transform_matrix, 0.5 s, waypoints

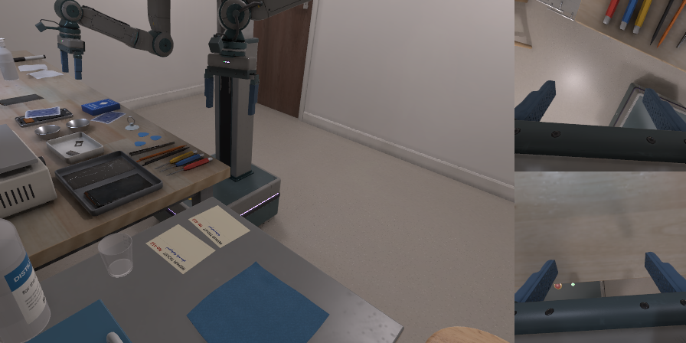R 478 -239 803, 17 0 -98, 0 -100 0, 110. L 362 494 861, 12 9 -99, 31 -95 -5, 110. Camera 895 1081 1149, -64 -57 -51, -69 72 5
right matrix: 0.985 -0.001 0.173 0.478 -0.001 -1.000 0.002 -0.239 0.173 -0.002 -0.985 0.803; gripper: 0.110
left matrix: 0.942 0.312 0.125 0.362 0.302 -0.949 0.094 0.494 0.147 -0.050 -0.988 0.861; gripper: 0.110

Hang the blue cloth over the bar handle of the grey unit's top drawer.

right matrix: 0.922 0.000 0.388 0.482 0.001 -1.000 -0.003 -0.239 0.388 0.003 -0.922 0.814
left matrix: 0.736 0.635 0.235 0.436 0.587 -0.772 0.244 0.600 0.336 -0.042 -0.941 0.857
